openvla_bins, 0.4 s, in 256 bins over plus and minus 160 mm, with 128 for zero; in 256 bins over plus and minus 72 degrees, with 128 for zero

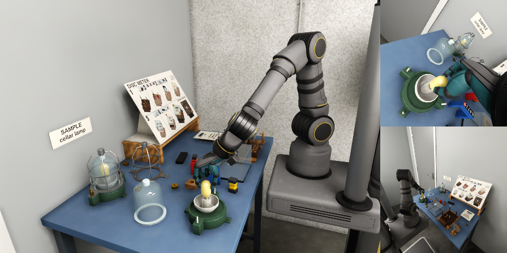R 48 175 761, 7 95 32, -93 -5 36, 14, tips 13 22 104, 13 59 105, 5 38 52. Base. Camera 532, -6 -94 -33

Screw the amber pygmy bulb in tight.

128 128 128 134 208 156 0 128 128 128 128 128 128 128 128 128 128 128 128
